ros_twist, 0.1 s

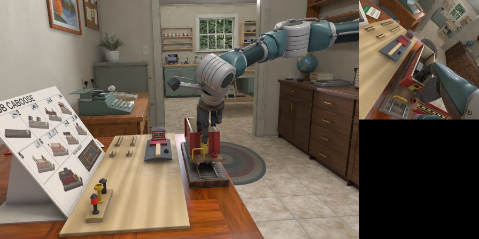R 660 -288 124, 0 -3 -100, -27 -96 3, 22, tips 15 28 124, 24 66 125, 6 65 125, -10 41 63, -21 38 57. Base. Camera 947 420 358, -28 -93 -23, -96 29 -3

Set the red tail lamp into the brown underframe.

twist: {linear: {x: 0.008, y: 0.002, z: 0.134}, angular: {x: 0.00, y: 0.00, z: 0.00}}
gripper: {position: 0.023}
thumb: {thumb_x: 0.000, thumb_y: 0.000, thumb_z: 0.000}
index: {index_x: 0.000, index_y: 0.000, index_z: 0.000}
middle: {middle_x: 0.000, middle_y: 0.000, middle_z: 0.000}
ring: {ring_x: 0.008, ring_y: -0.001, ring_z: 0.015}
little: {little_x: 0.000, little_y: 0.000, little_z: 0.000}
cmd_vel: {linear: {x: 0.000, y: 0.000}, angular: {z: 0.00}}
